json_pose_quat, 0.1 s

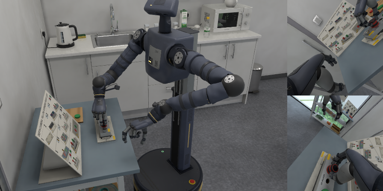R 480 39 78, 1 0 -100, 42 91 1, 21, tips 14 27 124, 24 62 125, 6 64 125, -10 42 56, -22 42 51. L 439 329 122, 34 10 -94, -89 36 -29, 66, tips 15 -6 125, 24 -87 125, 7 -87 125, -10 -40 66, -21 -39 59. Base. Camera 873 1213 897, -43 -77 -48, -87 50 -2
{"right": {"position": [0.480, 0.039, 0.078], "rotation": [0.003, 0.216, 0.976, 0.002], "gripper": 0.021, "thumb": [0.014, 0.027, 0.124], "index": [0.024, 0.062, 0.125], "middle": [0.006, 0.064, 0.125], "ring": [-0.010, 0.042, 0.056], "little": [-0.022, 0.042, 0.051]}, "left": {"position": [0.439, 0.329, 0.122], "rotation": [0.170, -0.564, 0.806, -0.059], "gripper": 0.066, "thumb": [0.015, -0.006, 0.125], "index": [0.024, -0.087, 0.125], "middle": [0.007, -0.087, 0.125], "ring": [-0.010, -0.040, 0.066], "little": [-0.021, -0.039, 0.059]}, "base": [0.000, 0.000, 0.000]}

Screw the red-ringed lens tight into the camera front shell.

{"right": {"position": [0.479, 0.039, 0.078], "rotation": [0.001, 0.288, 0.958, -0.002], "gripper": 0.006, "thumb": [0.017, 0.048, 0.118], "index": [0.022, 0.052, 0.122], "middle": [0.005, 0.056, 0.121], "ring": [-0.011, 0.042, 0.056]}, "left": {"index": [0.024, -0.086, 0.125]}}
